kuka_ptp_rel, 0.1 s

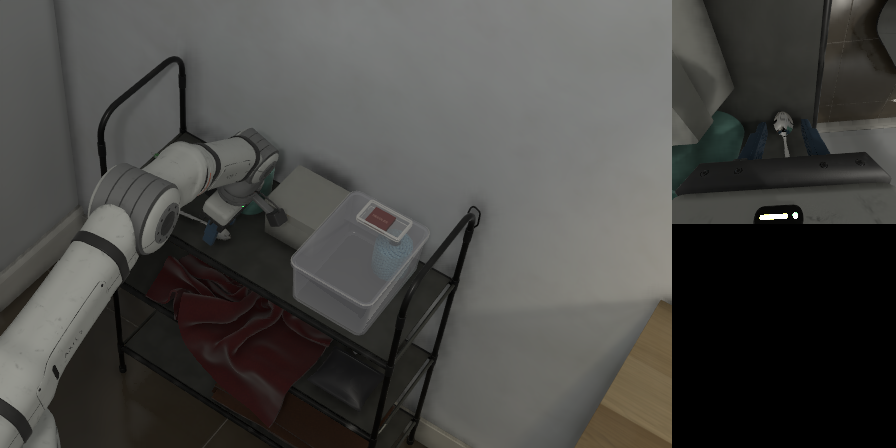R joints -52 72 54 19 54 86, 456 604 25, -18 18 -97, -70 -71 0, 48. Torso joints 339. Camera 261 -650 1522, 20 62 -76, 97 -20 9

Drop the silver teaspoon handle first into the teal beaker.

PTP_REL {A1 0.04, A2 0.42, A3 -0.42, A4 -0.01, A5 0.02, A6 -0.03}
